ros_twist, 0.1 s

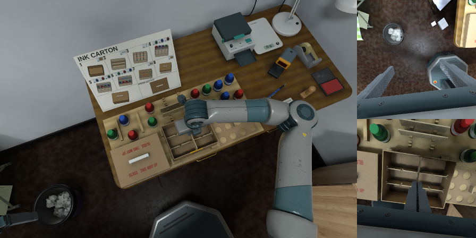R 541 -254 120, 2 0 -100, -11 -99 0, 2. L 498 392 299, 0 0 -100, 0 -100 0, 128. Base. Camera 358 -89 993, 28 -16 -95, -48 -88 1

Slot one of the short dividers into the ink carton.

right_twist: {linear: {x: 0.003, y: -0.004, z: -0.082}, angular: {x: 0.00, y: 0.00, z: 0.00}}
right_gripper: {position: 0.000}
left_twist: {linear: {x: 0.000, y: 0.000, z: 0.000}, angular: {x: 0.00, y: 0.00, z: 0.00}}
left_gripper: {position: 0.128}
cmd_vel: {linear: {x: 0.000, y: 0.000}, angular: {z: 0.00}}
